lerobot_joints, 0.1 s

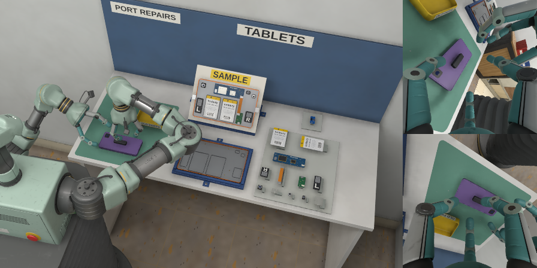R joints 85 43 -70 118 144 -134 41, 429 -197 106, 0 0 -100, 10 99 0, 48, tips 0 -32 147, 28 16 146, -28 16 146. L joints 41 4 -27 104 -139 114 -74, 433 -99 87, -16 -85 -50, -9 -49 87, 100, tips 0 58 147, 50 -29 147, -50 -29 147. Torso joints 256. Base. Camera -577 -675 1499, 60 12 -79, 20 -98 0
{"right_j1.pos": 84.8, "right_j2.pos": 42.7, "right_j3.pos": -70.3, "right_j4.pos": 117.8, "right_j5.pos": 144.2, "right_j6.pos": -134.5, "right_j7.pos": 40.8, "right_grip.pos": 34, "right_thumb_x.pos": 0.0, "right_thumb_y.pos": -32.1, "right_thumb_z.pos": 146.9, "right_index_x.pos": 27.6, "right_index_y.pos": 16.1, "right_index_z.pos": 146.4, "right_middle_x.pos": -27.6, "right_middle_y.pos": 16.1, "right_middle_z.pos": 146.4, "left_j1.pos": 40.9, "left_j2.pos": 4.5, "left_j3.pos": -26.6, "left_j4.pos": 104.5, "left_j5.pos": -139.3, "left_j6.pos": 114.2, "left_j7.pos": -74.0, "left_grip.pos": 71, "left_thumb_x.pos": 0.0, "left_thumb_y.pos": 58.5, "left_thumb_z.pos": 146.9, "left_index_x.pos": 50.0, "left_index_y.pos": -29.3, "left_index_z.pos": 147.0, "left_middle_x.pos": -50.0, "left_middle_y.pos": -29.3, "left_middle_z.pos": 147.0, "t1.pos": 256.4, "forward.pos": 0.0, "left.pos": 0.0, "turn_left.pos": 0.0}

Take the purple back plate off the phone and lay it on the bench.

{"right_j1.pos": 84.9, "right_j2.pos": 42.7, "right_j3.pos": -70.4, "right_j4.pos": 117.9, "right_j5.pos": 144.3, "right_j6.pos": -134.5, "right_j7.pos": 41.0, "right_grip.pos": 34, "right_thumb_x.pos": 0.0, "right_thumb_y.pos": -32.2, "right_thumb_z.pos": 146.9, "right_index_x.pos": 28.2, "right_index_y.pos": 16.1, "right_index_z.pos": 146.4, "right_middle_x.pos": -28.2, "right_middle_y.pos": 16.1, "right_middle_z.pos": 146.4, "left_j1.pos": 40.8, "left_j2.pos": 4.5, "left_j3.pos": -26.5, "left_j4.pos": 104.6, "left_j5.pos": -139.2, "left_j6.pos": 114.3, "left_j7.pos": -74.0, "left_grip.pos": 71, "left_thumb_x.pos": 0.0, "left_thumb_y.pos": 58.4, "left_thumb_z.pos": 147.1, "left_index_x.pos": 50.2, "left_index_y.pos": -29.6, "left_index_z.pos": 147.0, "left_middle_x.pos": -50.2, "left_middle_y.pos": -29.6, "left_middle_z.pos": 147.0, "t1.pos": 256.4, "forward.pos": 0.9, "left.pos": -16.8, "turn_left.pos": 1.5}
